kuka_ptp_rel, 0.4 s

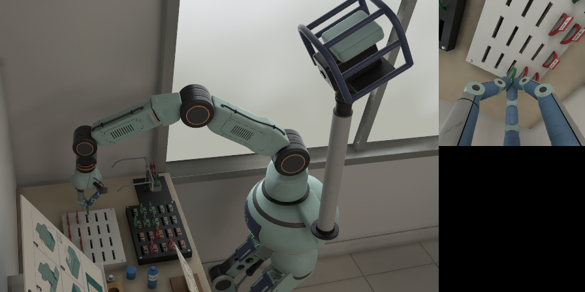R joints 8 47 64 2 61 -8, 617 -86 102, 1 0 -100, 100 -1 1, 0, tips 0 -10 146, 6 4 146, -6 3 146. Torso joints 260. Base. Camera 751 1260 1383, -31 -74 -60, -95 30 12

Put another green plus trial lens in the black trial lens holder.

PTP_REL {A1 1.30, A2 -13.19, A3 21.36, A4 1.13, A5 -8.72, A6 -2.15}
GRIP(35.3)
SET_thumb({thumb_x 0.0, thumb_y 7.4, thumb_z -6.6})
SET_index({index_x -8.7, index_y -5.0, index_z -11.2})
SET_middle({middle_x 8.5, middle_y -5.1, middle_z -10.6})
